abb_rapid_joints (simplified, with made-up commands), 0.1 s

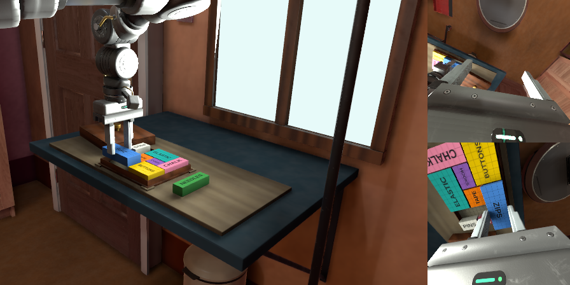R joints 96 29 -114 107 -69 0 92, 492 -214 68, 0 0 -100, -96 26 0, 39. L joints 129 7 -85 128 -71 35 -141, 315 34 338, 0 0 -100, 0 100 0, 110. Torso joints 687. Camera -203 -779 407, 86 38 -34, 42 -90 5
T_ROB_R: MoveAbsJ [96.4,28.7,-113.9,106.9,-68.6,-0.3,92.2], v10, fine, tool0;
T_ROB_R: g_MoveTo 39.4;
T_ROB_L: MoveAbsJ [128.6,7.1,-84.7,128.1,-71.0,35.4,-141.0], v10, fine, tool0;
T_ROB_L: g_MoveTo 110.0;
Set_torso [687.5];

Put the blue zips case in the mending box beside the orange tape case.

T_ROB_R: MoveAbsJ [95.2,28.5,-114.2,106.3,-68.0,-1.3,91.7], v60, fine, tool0;
T_ROB_R: g_MoveTo 36.5;
